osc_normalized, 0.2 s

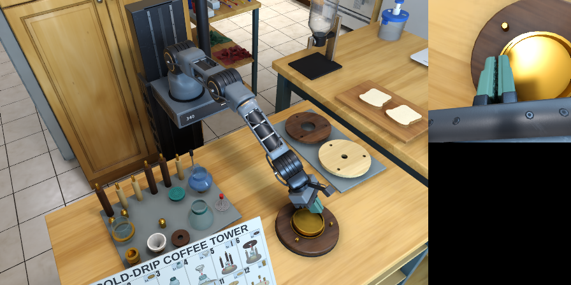R 782 88 926, 47 31 -83, 48 -88 -5, 3. Base. Camera 1201 -455 1837, -65 32 -69, 50 86 -7

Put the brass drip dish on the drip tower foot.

[-0.003, -0.001, -0.059, 0.000, 0.000, 0.000, 1.00, 0.000, 0.000, 0.000]
